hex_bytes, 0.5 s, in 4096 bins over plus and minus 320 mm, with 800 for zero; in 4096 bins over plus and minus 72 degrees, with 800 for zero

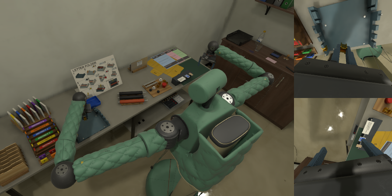R 616 943 1334, 0 100 0, -92 0 38, 110. L -360 1104 810, 1 100 0, 96 -1 27, 18. Base. Camera 2052, 7 72 69, 100 -9 0

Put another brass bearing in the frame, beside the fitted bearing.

8038047FE8027FD80000073C5ED92C8087FC5B0FFA800800800
